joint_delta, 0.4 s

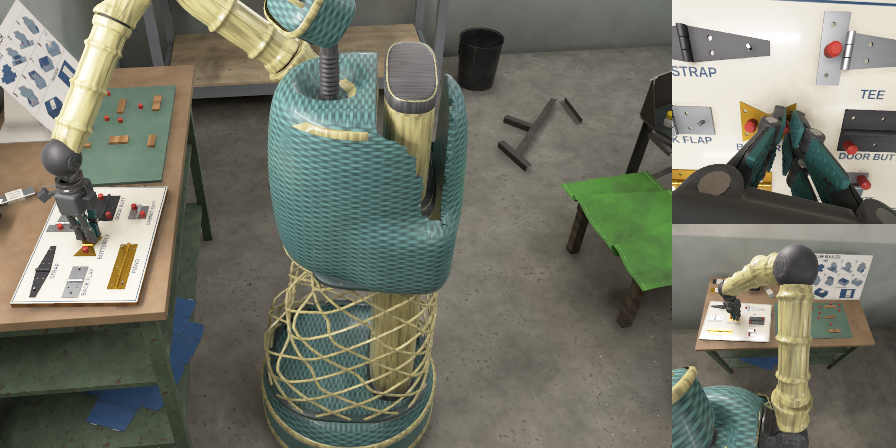R joints 135 -2 41 104 -38 -46 72, 644 127 47, -1 -1 -100, -19 -98 1, 8. Torso joints 501. Base. Camera -41 1354 1208, 4 -74 -67, -100 -5 0

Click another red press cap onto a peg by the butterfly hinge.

R488497497499490509507496 T499
